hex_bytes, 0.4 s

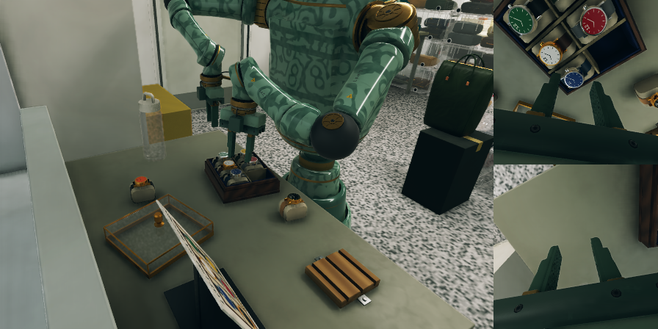R -99 426 1046, 0 100 0, 37 0 -93, 41. L -5 425 806, -5 99 -9, 88 1 -47, 40. Base. Camera 539, 2 49 87, 100 -3 0

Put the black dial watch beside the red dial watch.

800800800800800800A1A78693E81474C749322A1C800800800
